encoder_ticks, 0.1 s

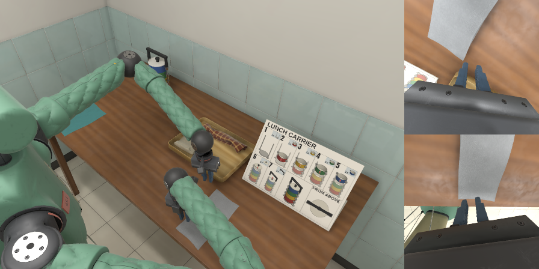R joints 87 41 -103 134 75 -88 55, 521 -98 864, 6 -11 -99, 64 -76 12, 18. L joints 94 35 -108 114 83 -68 -60, 689 33 865, 7 -11 -99, -64 76 -13, 18. Torso joints 640. Base. Camera 275 -745 1931, 33 66 -68, 89 -45 -1
3041,2510,878,3575,2899,1049,2678,18,3118,2442,825,3340,2997,1278,1367,18,640,0,0,2048

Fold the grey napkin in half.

3045,2534,879,3570,2903,1066,2591,18,3120,2438,825,3343,3004,1259,1428,18,640,0,0,2048
